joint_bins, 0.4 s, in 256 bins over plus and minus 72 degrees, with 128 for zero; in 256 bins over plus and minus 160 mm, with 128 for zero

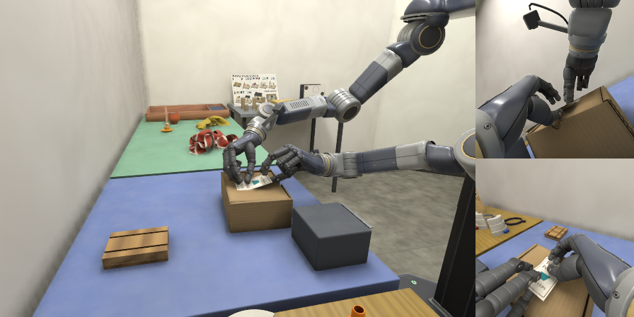R joints 13 49 -39 42 80 -40 -20, 691 -29 92, 3 65 -76, 95 22 23, 7, tips 16 35 124, 24 58 125, 6 56 124, -10 40 66, -21 39 59. L joints -3 38 -79 53 -65 -74 118, 626 -20 101, 87 10 -48, -48 -9 -88, 17, tips 16 -29 125, 23 -61 126, 6 -61 125, -9 -40 66, -22 -40 59. Torso joints 580. Base. Camera 832 635 374, -18 -93 -32, -98 19 -1

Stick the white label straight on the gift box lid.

128 128 128 127 128 128 127 25 127 128 128 128 128 128 127 129 128 128 128 128 128 128 128 128 127 128 129 128 128 128 35 128 126 128 128 128 128 128 128 128 128 128 128 128 128 128 128 128 128 128
